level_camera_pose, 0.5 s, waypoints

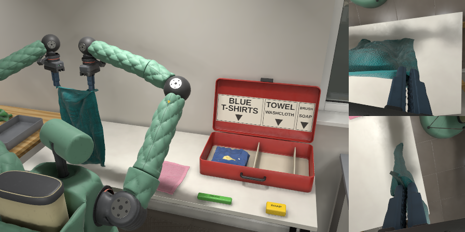R -428 626 1602, -3 100 -8, -32 -9 -94, 4. L -624 626 1668, -2 100 -8, -78 3 62, 5. Base. Camera 1146, -1 44 90, 100 3 0
R393657650497600492468491406004 L344656667498600492422503562005 B500500500

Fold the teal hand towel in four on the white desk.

R397665661498600493469493405000 L347665677498600494422502562006
